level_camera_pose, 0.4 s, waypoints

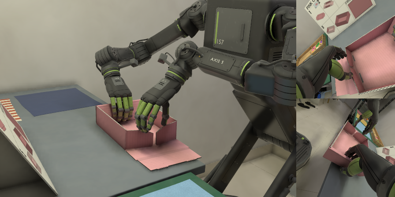R -72 418 1099, 4 100 -7, 47 -8 -88, 33, tips 15 24 124, 21 72 125, 4 72 125, -13 70 122, -27 72 109. L 25 366 901, -1 100 0, 83 1 56, 62, tips 15 -9 124, 21 -85 125, 4 -87 125, -12 -89 121, -27 -91 109. Base. Camera 438, 1 31 95, 100 -3 0
R482605525504600493547492412033t500500500i500500500m500500500r500500500l500500500 L506591475499600500583501556062t500500500i500500500m500500500r500500500l500500500 B500500500

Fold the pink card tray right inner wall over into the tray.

R482605525504600493547492412009t502522494i500490498m500494499r500497500l500498500 L507592475500600500583500556065t500502500i501498500m500501500r500499500
